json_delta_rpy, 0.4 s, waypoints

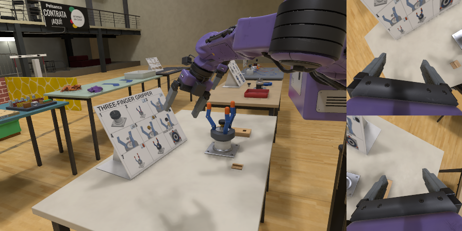R 485 -357 1044, 49 -12 -86, 34 -88 32, 94. L 485 206 1046, 49 -5 -87, -71 -60 -36, 94. Base. Camera 273 900 1242, 31 -91 -28, -95 -31 -5

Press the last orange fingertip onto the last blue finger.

{"right": {"position": {"x": -0.2, "y": -0.1, "z": -0.2}}, "left": {"position": {"x": 14.5, "y": 39.3, "z": -0.5}, "rotation": {"roll": 2.7, "pitch": -1.2, "yaw": 0.8}}}
